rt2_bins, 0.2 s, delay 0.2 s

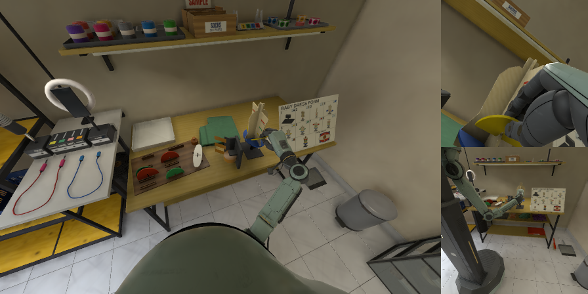R 615 -346 995, 81 10 -58, 58 1 81, 0, tips 17 47 148, 28 63 150, 8 65 150, -14 52 67. Base. Head -11 48. Camera 107 -15 1543, 66 -13 -74, -19 -98 0

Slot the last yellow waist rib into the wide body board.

0 131 128 127 129 128 127 255 128 128 128 128 128 128 128 128 128 128 128 128 128 128 128 128 128
